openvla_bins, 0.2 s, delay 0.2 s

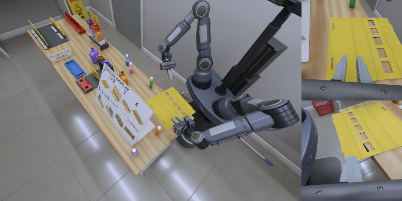R 149 -166 1012, 23 97 9, -95 25 -21, 0. L 150 113 840, -37 -34 87, 91 -34 25, 18. Base. Camera 841, 5 -52 -85

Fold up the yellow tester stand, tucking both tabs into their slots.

128 128 128 128 128 128 0 128 128 128 128 128 128 41 128 128 128
